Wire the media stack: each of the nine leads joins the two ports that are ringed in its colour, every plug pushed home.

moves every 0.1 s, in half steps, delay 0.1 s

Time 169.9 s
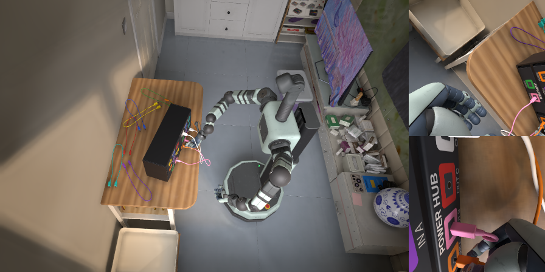C557 R490902493410514458514599502000t508533604i513550606m506538553r492536547e565860568 L539861398466519592540414533024t512479604i518442606m503443605r490442602e598771377

hold
R481490505t510533481i508464477m500500499
R480490503t511534479i509462475
R480490503t511534479
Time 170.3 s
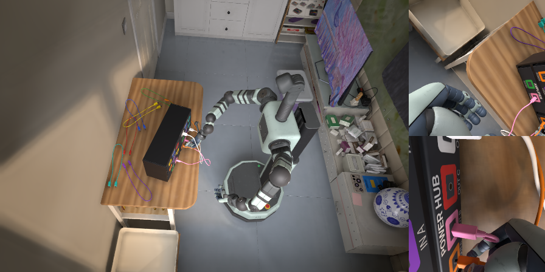C557 R489902493410514458514599502000t506533603i513550606m506538553r492536547e565860568 L539861398466519592540414533024t512479604i518442606m503443605r490442602e598771377

hold
R483488504t513532481
R487486506
R486484507
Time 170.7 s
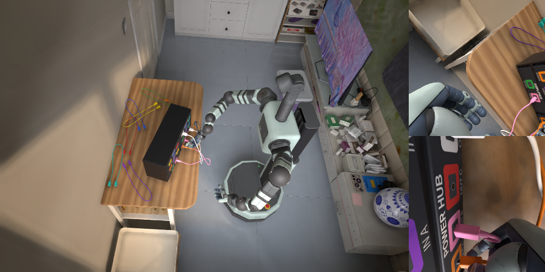C557 R489903494410514459515599502000t504536602i513551606m506538552r492536547e565860568 L539861399466519592540414533024t512479604i518442606m503443605r490442602e598771377

R486484507
hold
hold
R486488503
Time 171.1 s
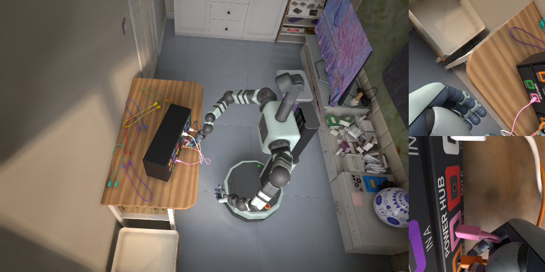C557 R489902494410514459515599502000t504537601i513552606m506538552r492536547e565860568 L539861398466519592540414533024t512479604i518442606m503443605r490442602e598771377

R487490501
hold
hold
R484486498
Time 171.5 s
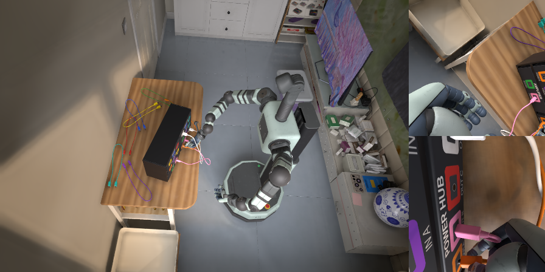C557 R489902494410514459515599502000t504537601i513552606m506538552r492536547e565860568 L539861399466519592540414533024t512479604i518442606m503443605r490442602e598771377

R482484497
R482484497
hold
R485484500
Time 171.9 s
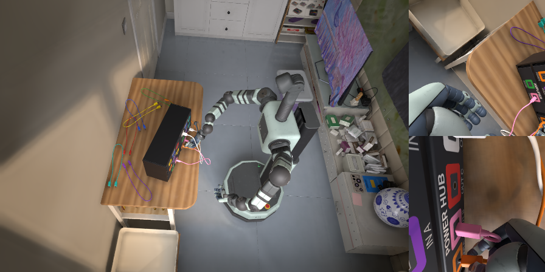C557 R488902493410515459515599502000t504537601i513552606m506538552r492536547e564860567 L539861399466519592540414533024t512479604i518442606m503443605r490442602e598771377

R486482503
R485482505
R485482505
hold
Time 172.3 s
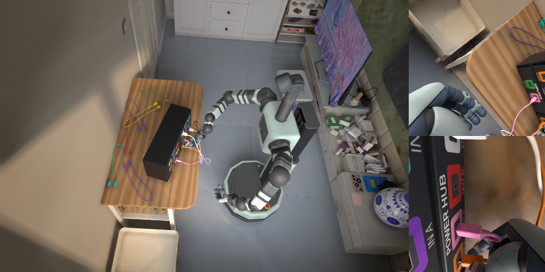C557 R488902494410515459515599502000t504538601i513553607m506538552r492536547e564860568 L539861399466519592540414533024t512479604i518442606m503443605r490442602e598771377

hold
R485484500
R486486498
hold
hold
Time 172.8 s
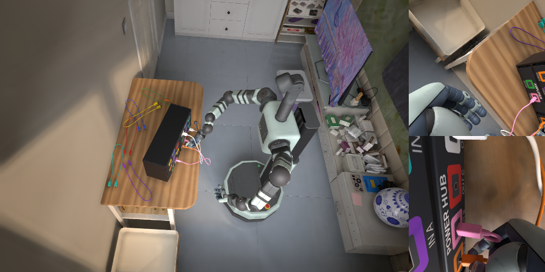C557 R488902494410515459515599502000t504539601i513554607m506538552r492536547e564860568 L539861399466519592540414533024t512479604i518442606m503443605r490442602e598771377

R484484498
R482482497
R482482497
hold
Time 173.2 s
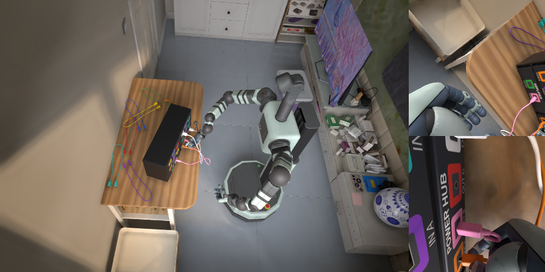C557 R488902494410515459515599502000t504539601i513554607m506538552r492536547e564860567 L539861399466519592540414533024t512479604i518442606m503443605r490442602e598771377

R483482500
R484480502
R486480503
R486480503
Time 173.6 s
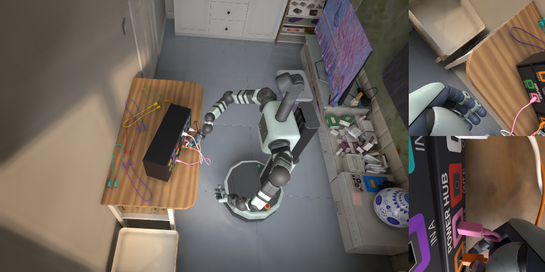C557 R488901494410515459515599502000t504540601i513555607m506538552r492536547e564859567 L539861399466519592540414533024t512479604i518442606m503443605r490442602e598771377

hold
hold
R485484500
R483486500
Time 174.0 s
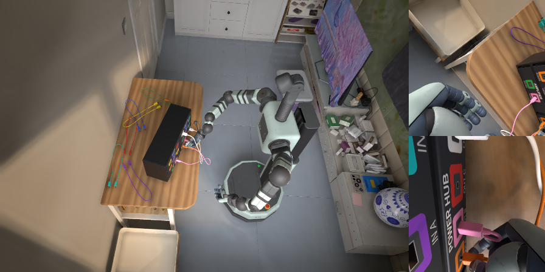C557 R488901494410515459515599502000t504540601i513556607m506538552r492536547e564859568 L539861399466519592540414533024t512479604i518442606m503443605r490442602e598771377

hold
hold
R490494498t512524486i508458477
R497502497t511519490i507462482r500501499
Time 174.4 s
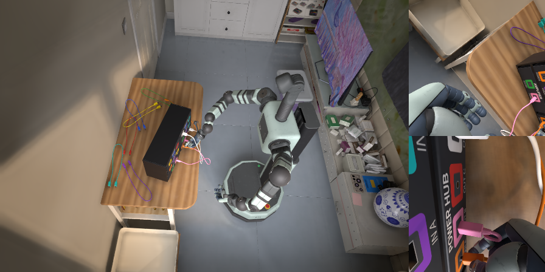C557 R488901494410515459515599502000t504540601i513556607m506538552r492536547e564859567 L539861399466519592540414533024t512479604i518442606m503443605r490442602e598771377

R499504497t511516493i506466485
R501502498t510515493i505470487e506510496
Rt510516494i504473489
Rt510516494i504476490
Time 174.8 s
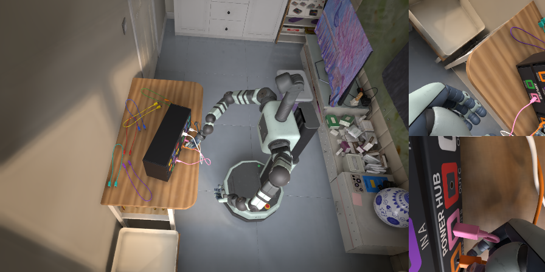C557 R489903493410513459514599501000t505535603i513551606m506538552r492537546e565861567 L539861399466519592540414533024t512479604i518442606m503443605r490442602e598771377

Rt509515495i503477491
Ri503478491
Rt509515495i503479491
Rt508509497i500484493m500499502r500499502
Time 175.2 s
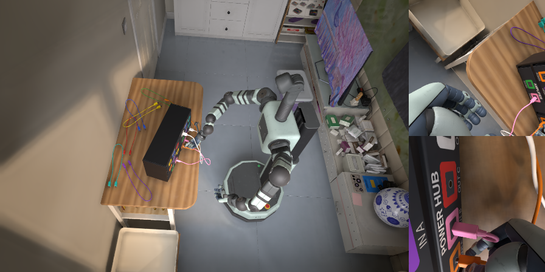C557 R489903493410513459514599501000t506534603i516551607m506538552r492537546e565861567 L539861399466519592540414533024t512479604i518442606m503443605r490442602e598771376

Rt507497500i499496497m500499505r500499504
Rt507490501i499505499m500499509r500498507
Rt507490501i500507500r500499506
Rt504491500i499507500
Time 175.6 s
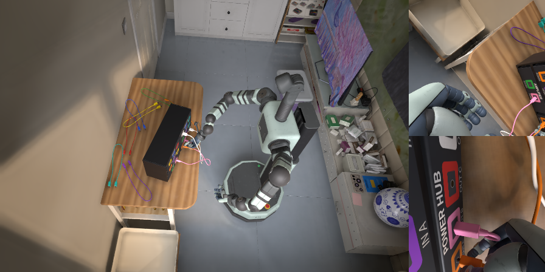C557 R488902493409513459513599501004t511528604i513552605m506537559r492535551e565861567 L539861399466519592540414533024t512479604i518442606m503443605r490442602e598771376

Rt501496500i499505500r500499503
Rm499500501
hold
Rt500501500
R504500501
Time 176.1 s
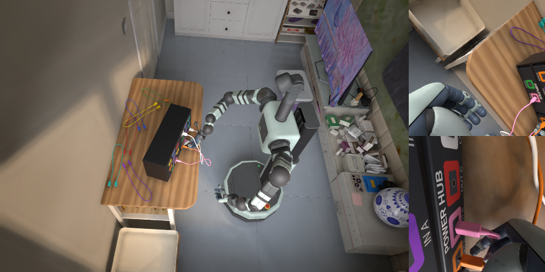C557 R488902493409513459513599501013t513522604i512558605m505537562r492534555e565861567 L539861399466519592540414533024t512479604i518442606m503443605r490442602e598771377

R512502496i500499500
R521506491
R526508489
R526506489i500499500
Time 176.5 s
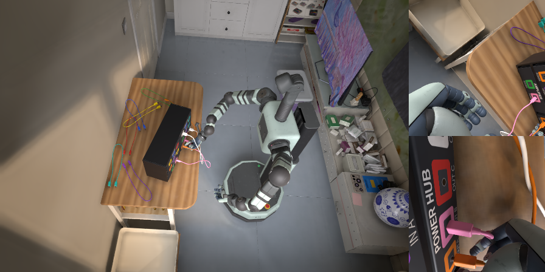C557 R491903492409513460513599501012t513522604i513557605m505537562r492534555e566862567 L539861399466519592540414533024t512479604i518442606m503443605r490442602e598771377

R518504492
hold
hold
hold
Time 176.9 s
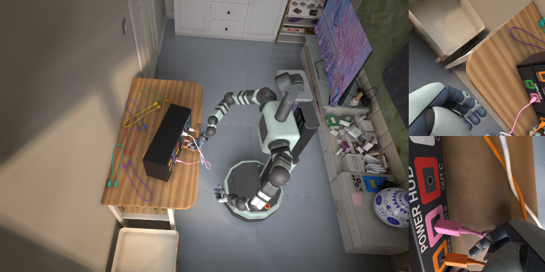C557 R493904491409512460513599501012t513522604i513556605m505537562r492533555e567862567 L539861399466519592540414533024t512479604i518442606m503443605r490442602e598771377

hold
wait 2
R508502497515498506500t500502500i500497500
R508502497528496511500t499504500i500495500
R506502496526496510500
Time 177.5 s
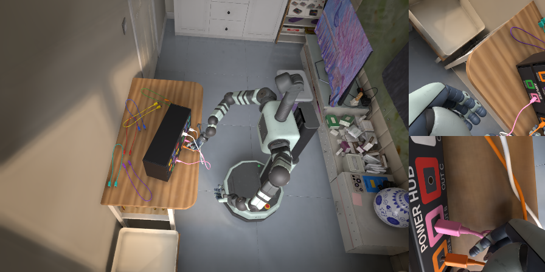C557 R493904491409513460511599505011t513523604i513556605m505537562r492533555e566862567 L539861399466519592540414533024t512479604i518442606m503443605r490442602e598771377

R505502498517496507500t500504500i501495500
R504500500509498506500t500504500i500495500
Ri500495500
R504500500500500500500t500504500i500499500
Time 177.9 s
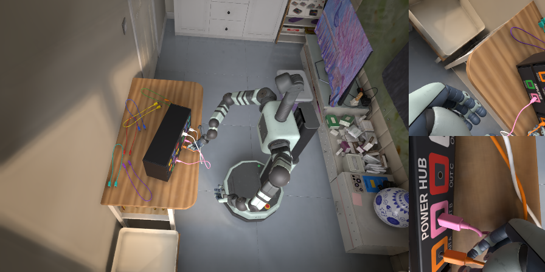C557 R493904490409513460505598519004t513527604i513550606m505537562r492533555e564861565 L539861399466519592540414533024t512479604i518442606m503443605r490442602e598771377

Rt500504500
Rt500504500
Rt500501500i500497499
Rt501505498i502491497m500500499r500500499
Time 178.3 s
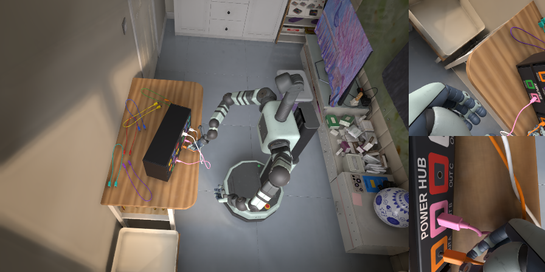C557 R493904490409513460505598519000t512531604i513550606m505537562r492533555e564862565 L539861399466519592540414533024t512479604i518442606m503443605r490442602e598771377

R502500501t501511496i502485495m501500497r500500498
Rt502514495i503484494r500500497
Rm500500497
Rm500500497r500500498
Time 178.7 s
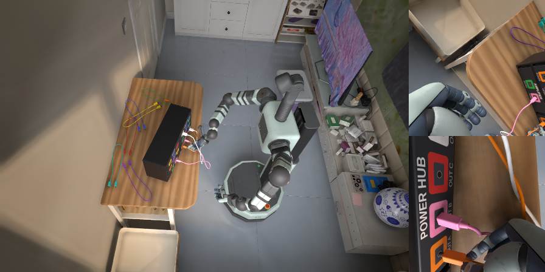C557 R494905490409513459505598519000t512533604i514546605m506537560r492533553e564862565 L539861399466519592540414533024t512479604i518442606m503443605r490442602e598771377

Rr500500498
Rm500500497r500500498
R499496502
R497486503498500495500m500500498r500500498
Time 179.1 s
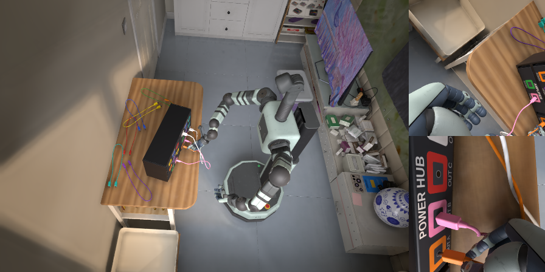C557 R494905490410513459505598519000t512533604i515546605m505537556r492533550e564862565 L539861399466519592540414533024t512479604i518442606m503443605r490442602e598771377

R493476508496500490500m500500498
R489478511
R485486511499502497500m500500498r500501499
R481490510
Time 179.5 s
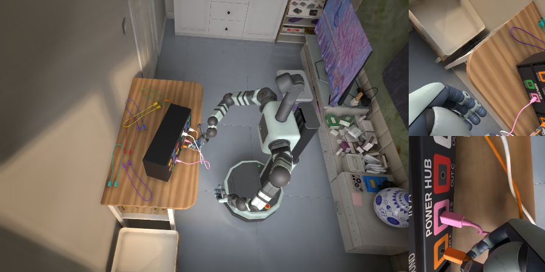C557 R494902490411518458511598518000t513533604i515547605m505537554r492533549e564862564 L539861398466519592540414533024t512479604i518442606m503443605r490442602e598771376

R478490511
R478490511
R475488514m500501499r500501499
R472488515
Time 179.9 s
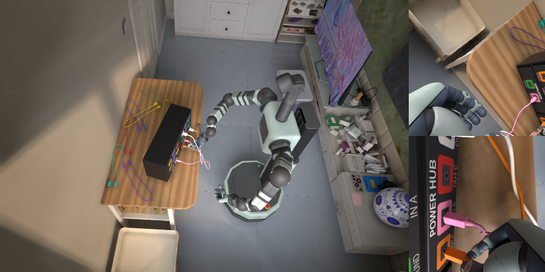C557 R493902490411519458512598518000t513533604i514547605m505537553r492534548e564861564 L539861398466519592540414533024t512479604i518442606m503443605r490442602e598771377

R470488516500504504500
hold
Rr500501499
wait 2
R469496513
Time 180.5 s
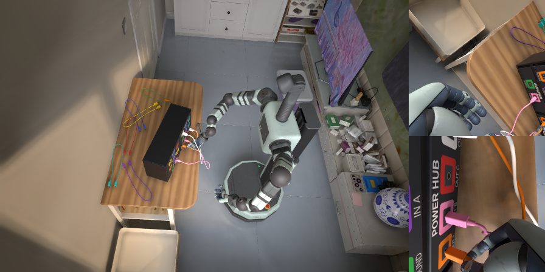C557 R493901490412519457512598518000t513534604i514547605m505538552r492536547e564861564 L540861398466519592540414533024t512479604i518442606m503443605r490442602e598771377

R468500511
R470500510
hold
R477490514
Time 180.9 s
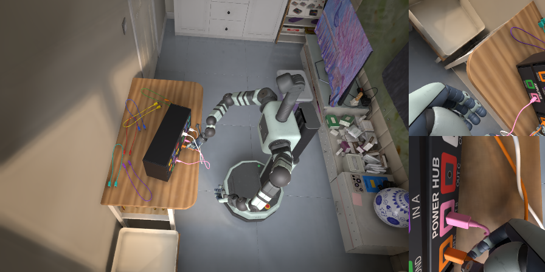C557 R492903490411518458512598518000t512534604i514547605m505538552r492536546e563861564 L539861398466519592540414533024t512479604i518442606m503443605r490442602e597771377

R476488516
R476488516
R478486517
hold
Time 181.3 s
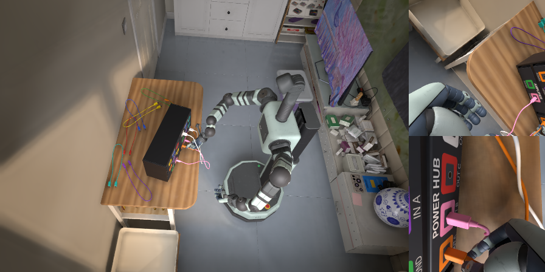C557 R492902490411519457512598518000t512534603i514548605m505538552r492536546e563861564 L539861398466519592540414533024t512479604i518442606m503443605r490442602e598771377

hold
R477490514
R475492514
hold
R477492514
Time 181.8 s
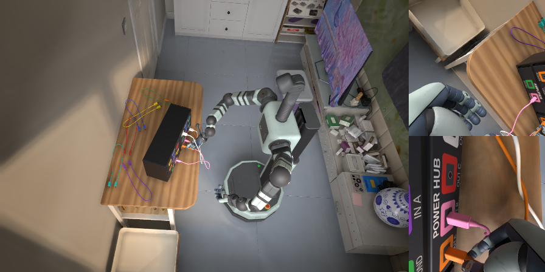C557 R492902490411518457512598518000t512535603i514548605m505538552r492536546e563861564 L539861398466519592540414533024t512479604i518442606m503443605r490442602e598771377

Re499502497
hold
hold
R483494510
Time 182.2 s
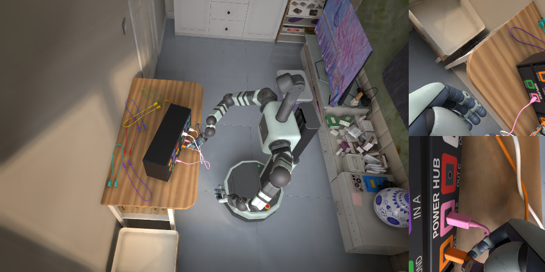C557 R492902490411518458512598518000t512534603i514548605m505538552r492536546e564862564 L539861398466519592540414533024t512479604i518442606m503443605r490442602e598771377

R491498507
R495500507
R500500504
R500500504
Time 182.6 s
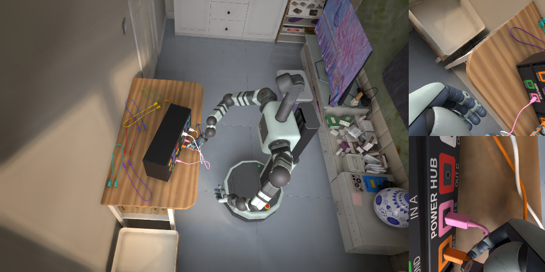C557 R492903490411518458511598518000t512533604i514547605m505538552r492536546e564862564 L539861399466519592540414533024t512479604i518442606m503443605r490442602e598771377

R503498503
R503498503
hold
hold
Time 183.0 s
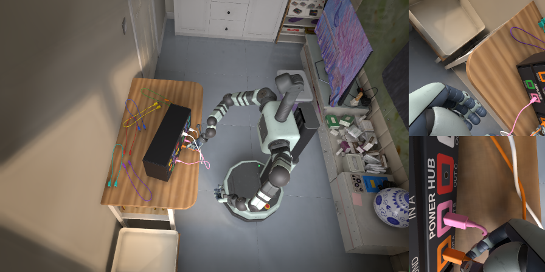C557 R492903490410517459511598518000t513533604i515546605m505538552r492536546e564862564 L539861399466519592540414533024t512479604i518442606m503443605r490442602e598771377

hold
Rt501506497i500492497m500499503r500500502
Rt500496500i499503500m500499505r500499505
R503498503t500490500i498510500m500499508r500498506
Rt500489501i499511500m500500504r500499505
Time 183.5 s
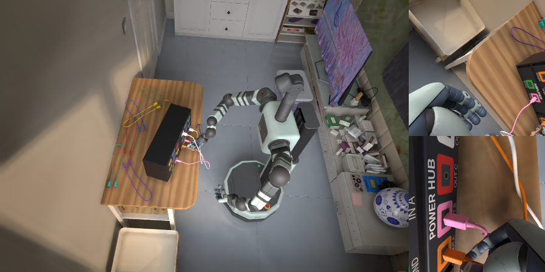C557 R492903491410517459511598518001t513530604i514549605m505537557r492535550e564862564 L539861399466519592540414533024t512479604i518442606m503443605r490442602e598771377

Ri499511500m500500502r500499507
Ri499504500m500500502r500500506
Rt500499500r500500506
hold
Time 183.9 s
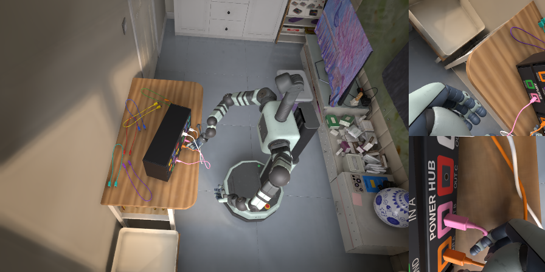C557 R492903491410517459511598518014t513521605i513558605m505537560r492534557e564862564 L539861399466519592540414533024t512479604i518442606m503443605r490442602e598771377

R504498501m500500502
R507496503
R517494505r500500499
R529490508
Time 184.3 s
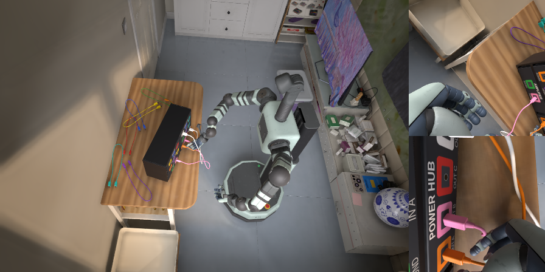C557 R493902491410517459511598518013t513522604i512558605m506537562r492534559e564862564 L539861399466519592540414533024t512479604i518442606m503443605r490442602e598771377

R544482509r500500498
R558474512500498500500
R563470519499490502500r500501498
R560464528499482504500r500500499
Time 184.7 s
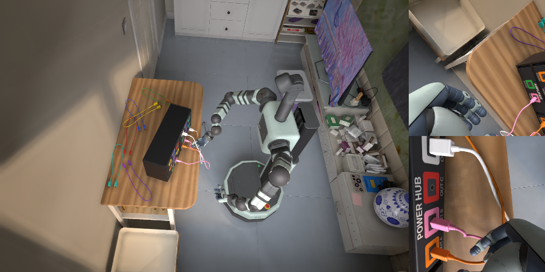C557 R503898493411517458510598518013t513522604i512558605m506537562r492534557e567863568 L539861399466519592540414533024t512479604i518442606m503443605r490442602e598771377

R551460540499470504500r500500499e539466574
R544458550498460506500
R538454561500454506500
R532452571505454509500
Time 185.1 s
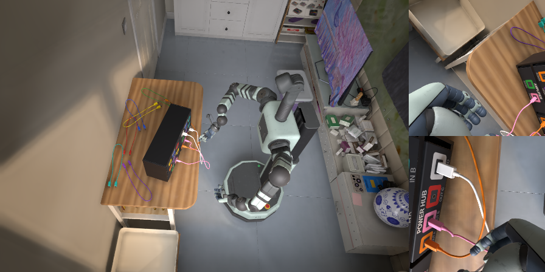C557 R515889503426514434501598519013t513522604i512558605m506537562r492534556e579851589 L539861399466519592540414533024t512479604i518442606m503443605r490442602e598771376

R523452583511458511500
R513454591517466511500
R501460600525478512500
R490466606533490515500
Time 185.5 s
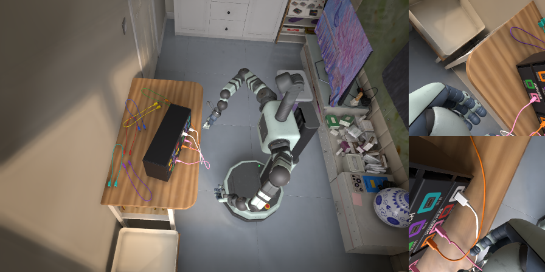C557 R519880519442517420488595528013t513522604i512558605m506537562r492534556e589836600 L539861399466519592540414533024t512479604i518442606m503443605r490442602e598771376

R478472608537502515500
R472476607540512514500
R473482595538514513500
R475486578534514512500
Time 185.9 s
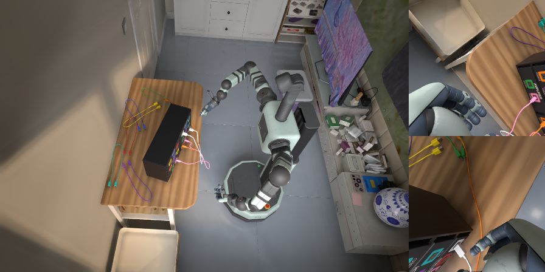C557 R514875543438532428480582554013t513522604i512558605m506537562r492534556e598825605 L539861399466519592540414533024t512479604i518442606m503443605r490442602e598771376

R481490557525512508500
R489494537516508504500
R495498517507504503500
hold
